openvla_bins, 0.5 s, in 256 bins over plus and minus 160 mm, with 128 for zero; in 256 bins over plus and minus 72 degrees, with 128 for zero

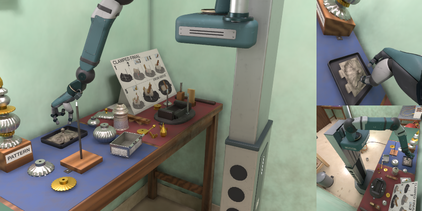R -404 69 1354, 1 93 37, -99 -3 11, 22, tips 15 21 124, 15 72 125, 7 43 69. Base. Camera 611, 1 -94 -35

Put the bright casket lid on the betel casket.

164 77 173 127 142 134 54 128 129 128 128 128 128 128 128 131 128 128 128
